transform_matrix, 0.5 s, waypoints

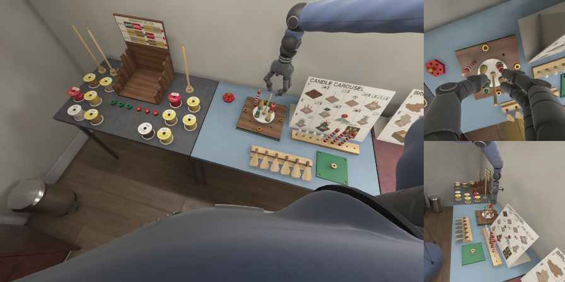R 793 -444 207, -5 -3 -100, -71 -70 5, 26, tips 0 -25 177, 15 24 178, -15 24 178. Base. Camera 124 -16 931, 48 -6 -88, -12 -99 0
matrix: 0.699 -0.714 -0.047 0.793 -0.715 -0.699 -0.027 -0.444 -0.013 0.053 -0.999 0.207; gripper: 0.026; thumb: 0.000 -0.025 0.177; index: 0.015 0.024 0.178; middle: -0.015 0.024 0.178
base: 0.000 0.000 0.000

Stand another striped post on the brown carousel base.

matrix: 0.199 -0.979 -0.038 0.680 -0.980 -0.199 -0.007 -0.568 -0.001 0.038 -0.999 0.212; gripper: 0.027; thumb: 0.000 -0.026 0.177
